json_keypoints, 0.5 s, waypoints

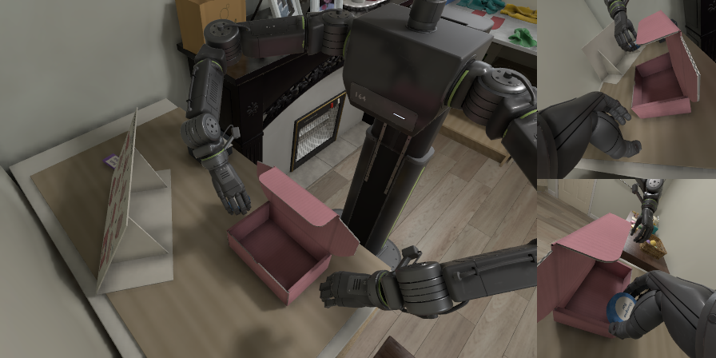R 510 -116 183, -18 3 -98, 23 97 -1, 48, tips 14 10 105, 18 71 106, 3 72 105, -10 67 102, -23 68 92. L 510 215 175, -12 -7 -99, -49 87 -1, 35, tips 12 -16 104, 17 -63 106, 3 -64 106, -11 -64 102, -23 -65 92. Base. Camera 824 305 824, -48 -49 -73, -73 69 2
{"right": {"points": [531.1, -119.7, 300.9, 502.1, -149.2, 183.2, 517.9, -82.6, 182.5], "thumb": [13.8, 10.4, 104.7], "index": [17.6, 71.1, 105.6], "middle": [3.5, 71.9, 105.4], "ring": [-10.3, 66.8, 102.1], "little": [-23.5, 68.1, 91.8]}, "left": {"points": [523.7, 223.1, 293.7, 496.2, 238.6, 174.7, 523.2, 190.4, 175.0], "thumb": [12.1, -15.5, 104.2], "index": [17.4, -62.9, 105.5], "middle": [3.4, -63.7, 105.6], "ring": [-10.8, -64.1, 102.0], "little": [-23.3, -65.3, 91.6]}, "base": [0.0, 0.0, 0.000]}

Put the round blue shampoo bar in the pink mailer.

{"right": {"points": [518.1, -30.5, 188.3, 493.2, -57.1, 70.9, 494.2, -3.6, 70.8], "thumb": [12.8, 27.5, 101.7], "index": [17.1, 63.8, 104.6], "middle": [4.0, 63.1, 103.6], "ring": [-10.4, 64.2, 101.4], "little": [-23.4, 68.0, 91.8]}, "left": {"points": [523.7, 223.9, 293.5, 496.0, 239.6, 174.5, 523.3, 190.9, 174.8], "thumb": [12.2, -15.3, 104.2], "index": [17.3, -63.0, 105.5], "middle": [3.3, -63.6, 105.5], "ring": [-10.9, -64.0, 102.0], "little": [-23.3, -65.4, 91.6]}}
